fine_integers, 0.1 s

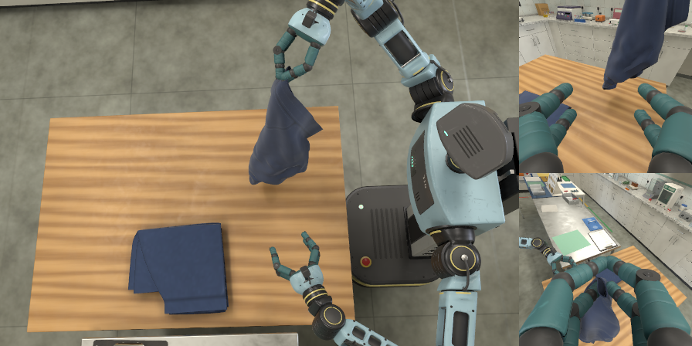R 479 -113 1508, 52 72 -46, 84 -52 14, 0, tips 19 -3 130, 19 5 133, -19 6 133, -19 -8 134. L 475 179 1106, 37 -88 -30, -92 -40 1, 76, tips 19 46 131, 19 -46 131, -19 -46 131, -19 46 131. Base. Camera 499 382 2420, 4 -30 -95, -100 2 -5
47888,-11338,150755,-20413,-12545,-13408,0,1860,-316,13036,1857,549,13272,-1857,629,13287,-1857,-811,13375,47460,17946,110630,17703,-11558,12841,7555,1863,4567,13101,1857,-4608,13062,-1857,-4566,13102,-1857,4597,13129,0,0,0

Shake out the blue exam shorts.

47712,-11014,152036,-20140,-11700,-13432,0,1860,2434,11050,1857,-3818,9479,-1857,-3779,9495,-1857,3804,9423,47680,18190,110078,17192,-11449,13157,7603,1863,4581,13095,1857,-4660,13078,-1857,-4530,13104,-1857,4613,13085,9,12,2
